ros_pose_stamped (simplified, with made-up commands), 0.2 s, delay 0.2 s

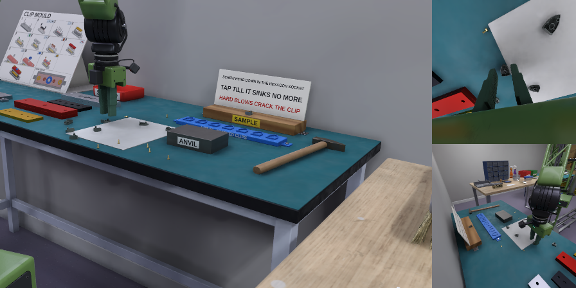R 873 161 20, 0 -1 -100, -44 -90 0, 27. Camera -232 -471 338, 92 26 -30, 29 -96 5
pose: {position: {x: 0.8727, y: 0.1606, z: 0.0200}, orientation: {x: 0.974, y: -0.226, z: 0.002, w: 0.003}}
gripper: {position: 0.0271}

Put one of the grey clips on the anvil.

pose: {position: {x: 0.8715, y: 0.1629, z: 0.0188}, orientation: {x: 0.974, y: -0.227, z: 0.001, w: 0.002}}
